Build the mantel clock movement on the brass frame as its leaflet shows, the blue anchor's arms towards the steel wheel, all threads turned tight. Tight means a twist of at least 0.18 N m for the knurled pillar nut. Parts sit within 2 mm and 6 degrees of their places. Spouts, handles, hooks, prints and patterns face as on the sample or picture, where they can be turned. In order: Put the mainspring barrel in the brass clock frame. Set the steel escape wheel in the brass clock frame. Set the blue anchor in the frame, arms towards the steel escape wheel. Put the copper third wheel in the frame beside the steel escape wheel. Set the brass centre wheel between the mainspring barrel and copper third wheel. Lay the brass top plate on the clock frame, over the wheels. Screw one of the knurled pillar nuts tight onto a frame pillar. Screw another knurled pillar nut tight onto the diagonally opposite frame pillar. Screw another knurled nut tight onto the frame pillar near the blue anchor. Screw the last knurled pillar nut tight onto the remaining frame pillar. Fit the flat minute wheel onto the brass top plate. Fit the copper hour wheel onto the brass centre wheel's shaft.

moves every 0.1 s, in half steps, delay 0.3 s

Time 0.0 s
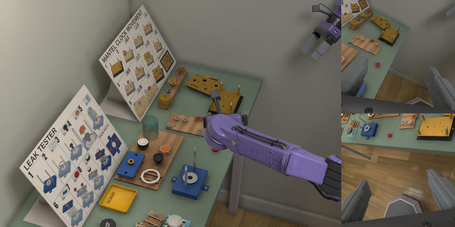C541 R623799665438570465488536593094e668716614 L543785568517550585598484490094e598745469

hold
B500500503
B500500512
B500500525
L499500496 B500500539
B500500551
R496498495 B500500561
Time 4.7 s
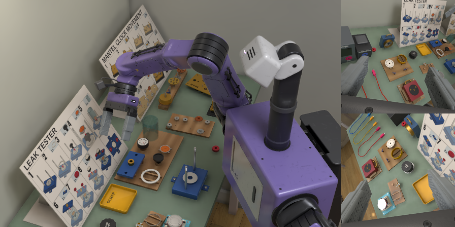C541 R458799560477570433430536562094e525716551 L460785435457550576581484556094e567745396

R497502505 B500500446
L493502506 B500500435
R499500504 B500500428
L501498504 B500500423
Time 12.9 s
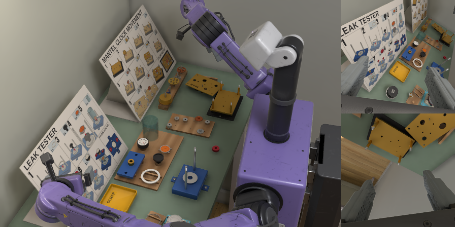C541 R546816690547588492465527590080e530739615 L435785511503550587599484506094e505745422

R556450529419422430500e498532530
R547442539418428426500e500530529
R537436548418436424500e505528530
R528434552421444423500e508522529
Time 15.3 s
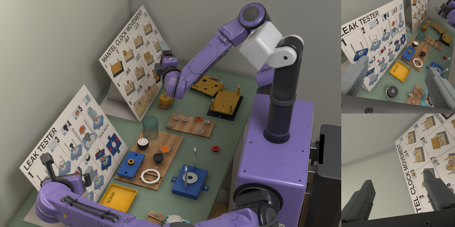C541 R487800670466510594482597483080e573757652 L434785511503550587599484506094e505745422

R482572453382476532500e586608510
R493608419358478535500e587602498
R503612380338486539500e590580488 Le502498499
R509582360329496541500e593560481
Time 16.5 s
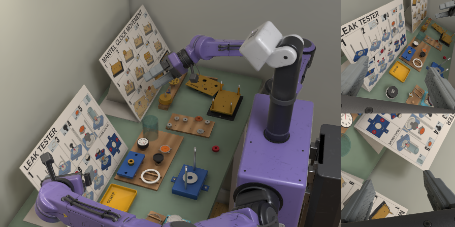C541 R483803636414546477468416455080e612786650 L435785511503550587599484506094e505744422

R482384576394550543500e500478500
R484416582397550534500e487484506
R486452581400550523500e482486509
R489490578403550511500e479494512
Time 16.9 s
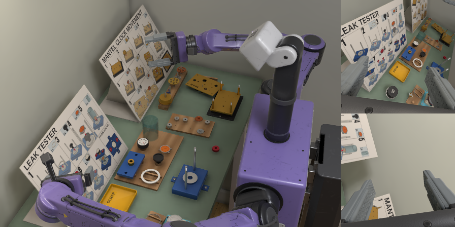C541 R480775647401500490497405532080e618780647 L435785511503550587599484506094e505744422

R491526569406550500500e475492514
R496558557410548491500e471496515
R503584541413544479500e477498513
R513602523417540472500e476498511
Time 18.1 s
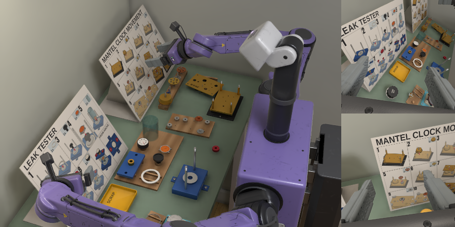C541 R486799662425552541545495589080e610777651 L434785511503550587599484506094e505744422

R582530474472522469500e521484488
R579522479477522471500e523484487
R576514482480520475500e523484485
R570510484485520477500e521484486
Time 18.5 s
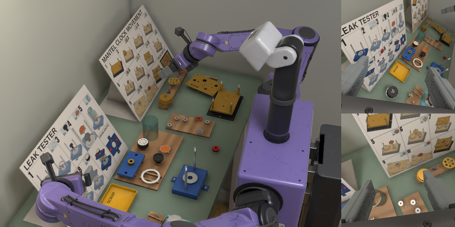C541 R501809656447577535559504581080e613774649 L435785511503550587599484506094e505744422

R563504486488518481500e521484486
R555504488491516482500e518488489
R547502490492514486500e515486487
R539500491492510488500
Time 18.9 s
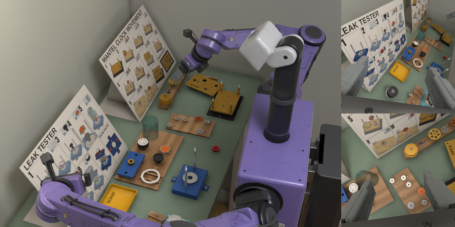C541 R512811653460586532567503574080e617772647 L435785511503550587599484506094e505744422

R531500493495508491500
R521500494496506493500
R513500496
hold
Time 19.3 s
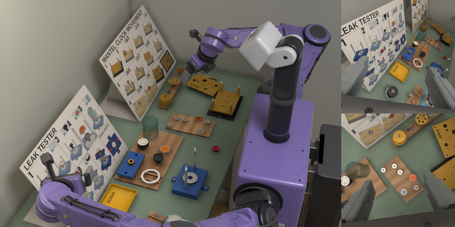C541 R520811651470590530573501569080e620770645 L435785511503550587599484506094e505744422

hold
hold
R494506508500500500476
R486514517
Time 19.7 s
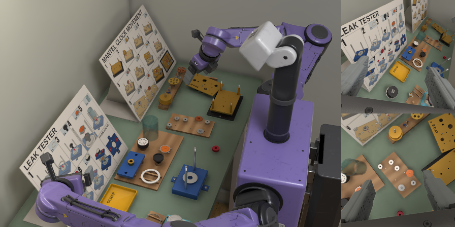C541 R523811650473591530574500567080e621769644 L434785511503550587599484506094e505744422

R471530536
R456544550
R442558567
R435568577
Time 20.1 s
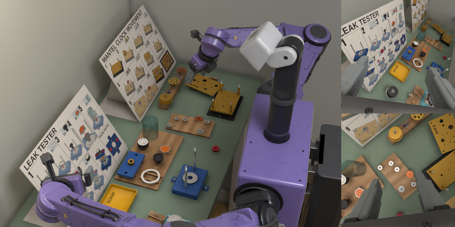C541 R521812652473591530574500567056e620769644 L435785511503550587599484506094e505744422

R430574583
R429576585
R428576583
R433580578502500501500
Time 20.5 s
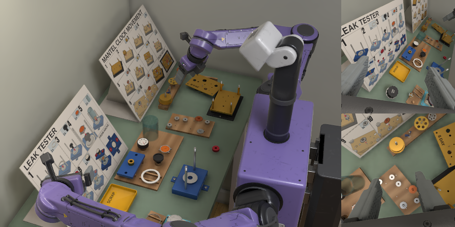C541 R512822663473592529574500567056e612772649 L434785511502550587599484506094e505744422

R447582561
R465584544
R482570524
R493550510
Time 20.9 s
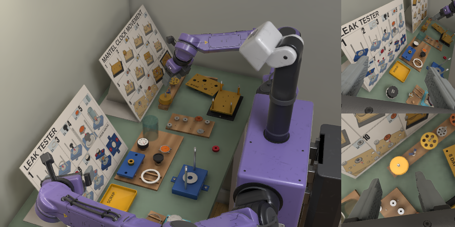C541 R500835677473592530574500567056e600778655 L434785511502550587599484506094e505744422

R499526502
hold
hold
hold
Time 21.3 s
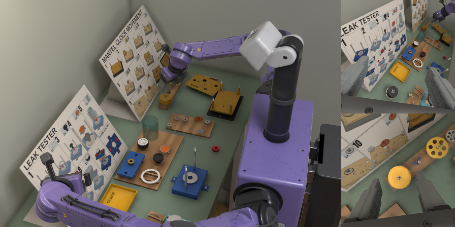C541 R496847681473591530574500567056e594782656 L434785511503550587599484506094e505744422

hold
R497506503500500500467
R493514506
R490526509
R488536510
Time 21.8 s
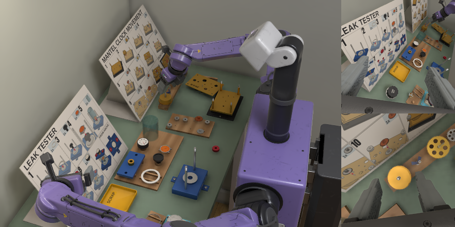C541 R496848681473591530574500567056e594782656 L434785511503550587599484506094e505744422

R490540509
R493538506
R497530503
R500520500
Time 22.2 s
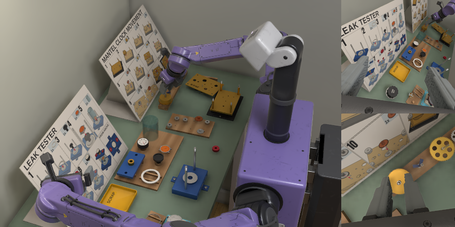C541 R495852682473591530574500567023e592783656 L434785511503550587599484506094e505744422

R499510498
hold
R500502500
R500502500500500500477
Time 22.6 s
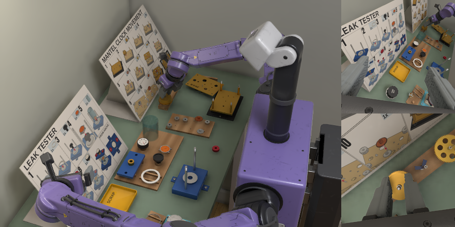C541 R494857683473591530574500567023e590785656 L435785511503550587599484506094e505744422

hold
hold
hold
R500498500
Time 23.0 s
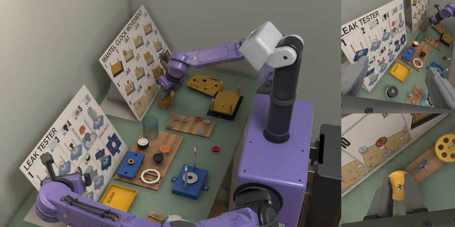C541 R494858683473591530574500567008e590785656 L435785511503550587599484506094e505744422

R500492500
R500486500
R500474500
R500464500
R500450500
R502442499
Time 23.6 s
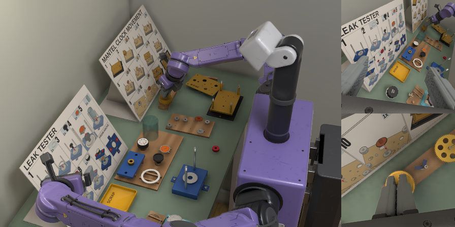C541 R494857683473591530574500567007e590785656 L434785511503550587599484506094e505744422

R502448499
R500462500
R500480500
R500490500
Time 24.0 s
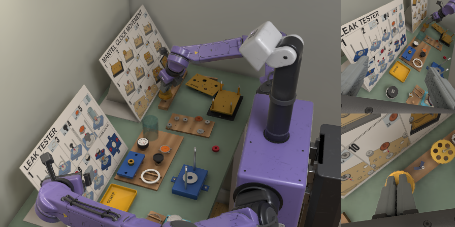C541 R494849683473591530574500567007e591783656 L434785511503550587599484506094e505744422

hold
hold
hold
R500488500
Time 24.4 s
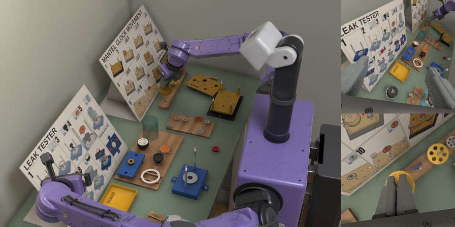C541 R494845683473591530574500567007e592782656 L434785511503550587599484506094e505744422

R502476499
R508452498500502500500
R519434494500504500500
R545426491500510500500
R571436488498516501500e563464482
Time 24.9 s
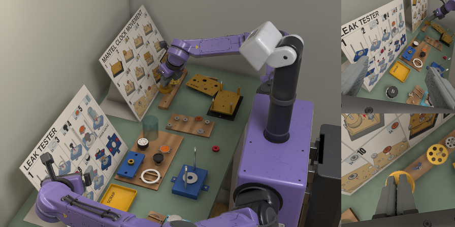C541 R494843683473591530574500567007e592782656 L434785511503550587599484506094e505744422

R601458483498522501500e585450471
R619478480498524501500
R628492475500526500500
R630496475498528501500
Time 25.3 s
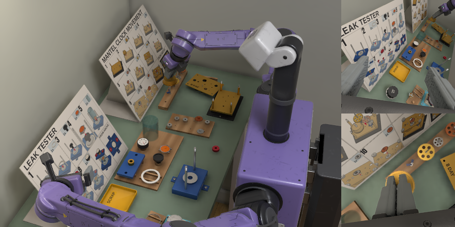C541 R500832682474591532577500563007e598779655 L434785511503550587599484506094e505744422

R632498474498528499500
R633500476498528499500e598464422
R628502475498526501500e591468413
R619506478498526501500e581474414
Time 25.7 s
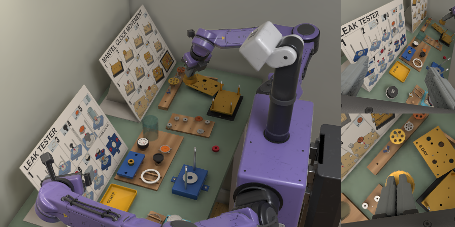C541 R521829678478591535586501552007e616771647 L435785511503550587599484506094e505744422

R594520481498520501500
R567534487500514500500
R538542493500508500500
R518538497
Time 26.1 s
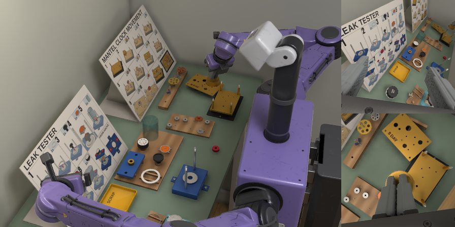C541 R542829675483591537593502538007e632765633 L435785511503550587599484506094e505744422

R506524500
hold
R500502500
hold
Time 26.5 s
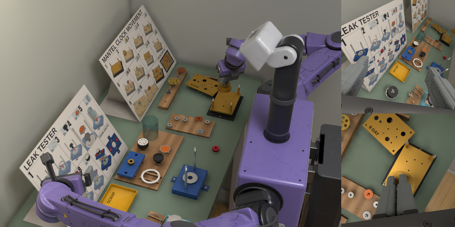C541 R551835673485591538595502532007e637765627 L435785511503550587599484506094e505744422

hold
R500508500
R500520500
R500536500
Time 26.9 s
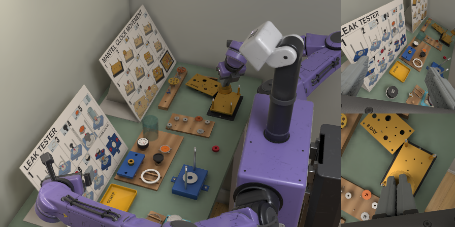C541 R551836673485591538595502531007e637765627 L435785511503550587599484506094e505744422

R498550501
R498560501e481506522
R500562500
R502552499
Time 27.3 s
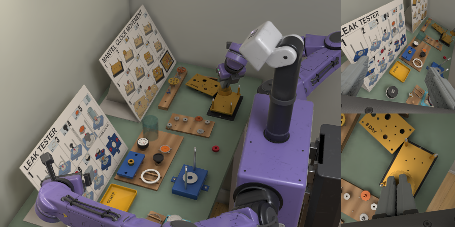C541 R551840673485591538595502531006e636767629 L435785511503550587599484506094e505744422

R502536499
R499520498
R499508498
hold
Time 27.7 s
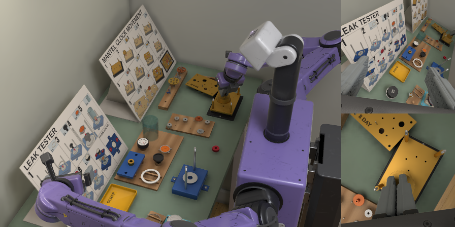C541 R551849673485591538595502531006e634767632 L434785511503550587599484506094e505744422

hold
R502504499499502498500
R502508499
R502512499
R500514500
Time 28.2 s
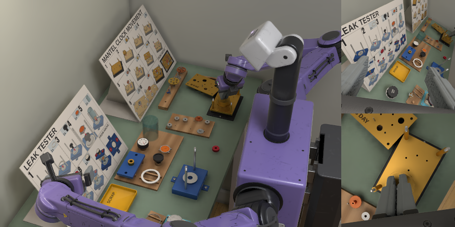C541 R551852673485591538595502532006e634768632 L434785511503550587599484506094e505744422

R500512500
R500510500
R500506500
hold
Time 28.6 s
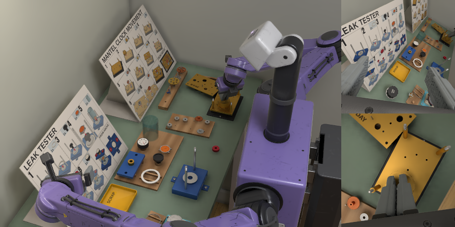C541 R551854673486591538595502531006e633768633 L434785511503550587599484506094e505744422

hold
R500502500500500500510
R500502500500500500508
hold
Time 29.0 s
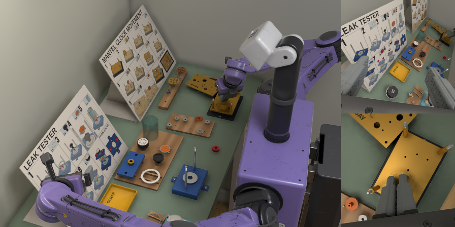C541 R551855673486591538595502531006e633769634 L435785511503550587599484506094e505744422

hold
R500496500
R500488500
R500472500
R497446503500498500500
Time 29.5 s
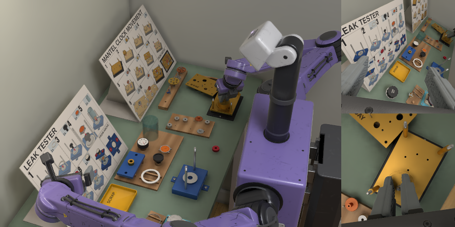C541 R551855673486591538595502531014e632769634 L435785511503550587599484506094e505744422

R490422509500496500530e511480482
R474416526500488500500
R457426546500480500500
R435452569500470500500
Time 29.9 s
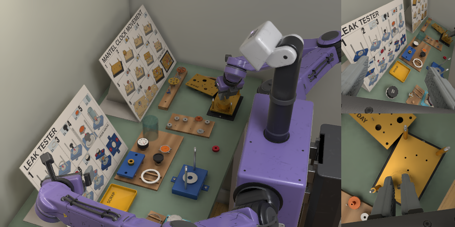C541 R551851673486591538595502531014e634768633 L434785511503550587599484506094e505744422

R417476589500464500500
R408492600502458499500
R403500603502456499500
R404502601502456501500
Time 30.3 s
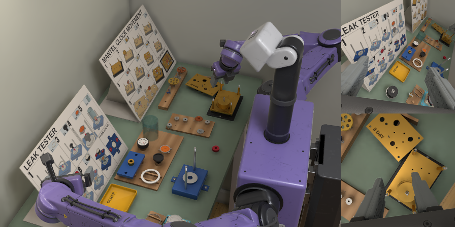C541 R543838681482591536590501543044e629768637 L435785511502550587599484506094e505744422

R404504599502456501500
R409508595504458501500
R417518589504462501500
R435540569502470501500
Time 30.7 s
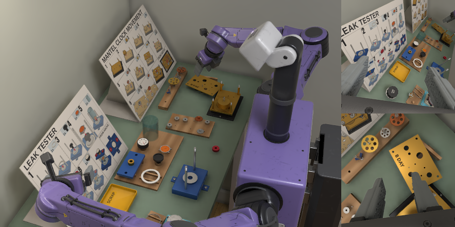C541 R529838696475592531579501561044e619773646 L435785511502550587599484506094e505744422

R456558548502480501500
R476560526
R493548512502496499500
R501530504
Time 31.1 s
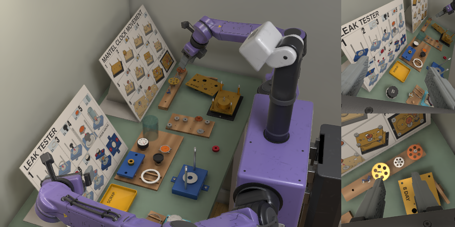C541 R514841711468591525563501578044e603779653 L434785511502550587599484506094e505744422

hold
hold
hold
hold
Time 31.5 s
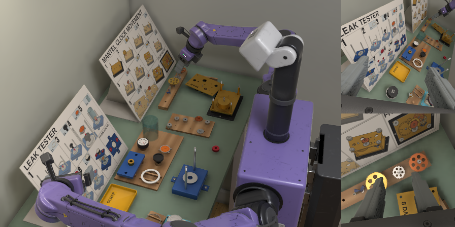C541 R512850715467591524559500581044e598781655 L435785511503550587599484506094e505744422

R496506501500500500477
R493512504
R488524508
R486532510502500501500
R490538507
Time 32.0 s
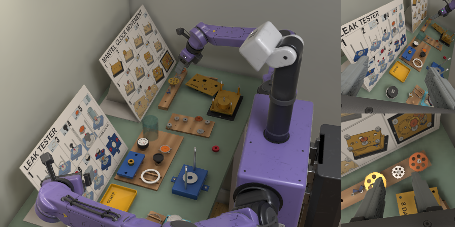C541 R511850715467591524559500581023e597782655 L435785511503550587599484506094e505744422

R495538506
R499530502
R500520500
R500512500
